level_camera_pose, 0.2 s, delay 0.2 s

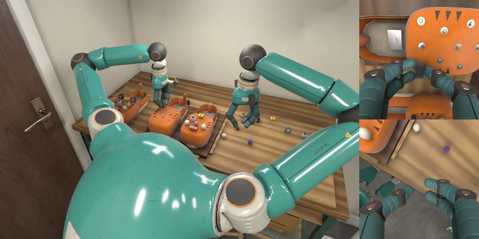R 196 489 588, 0 100 0, 98 0 21, 16, tips 0 -17 145, 12 16 146, -12 16 147. L -93 554 816, 0 100 0, -43 0 -90, 11, tips 0 15 145, 12 -14 147, -12 -13 147. Base. Camera 678, -2 62 78, 100 3 0
R549622397500600500598500521016t500500500i500500500m500500500 L477638454500600500457500410011t500500500i500500500m500500500 B500500500

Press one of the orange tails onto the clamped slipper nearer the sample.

R549622397500600500598500521017 L477636454500600500457500410016t500501500i500498500m500496500
